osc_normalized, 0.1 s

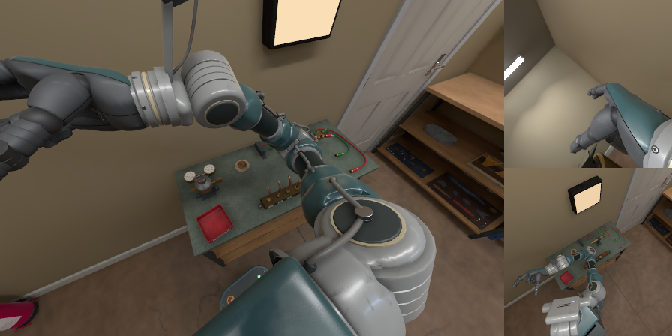R 314 95 665, -45 89 5, 89 45 13, 96, tips 15 -12 123, 24 105 124, 6 106 125, -10 40 66, -21 39 60. Base. Head -35 55. Camera 113 -44 751, 47 -33 -82, -57 -82 0

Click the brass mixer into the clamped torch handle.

[0.056, -0.071, -0.079, -0.018, -0.026, -0.038, -1.00, 0.000, 0.000, 0.000, 0.000, 0.000, 0.000, 0.000, 0.000, 0.000, 0.000, 0.000, 0.000, 0.000, 0.000, 0.000, 0.000, 0.000, 0.000, 0.000, 0.000]
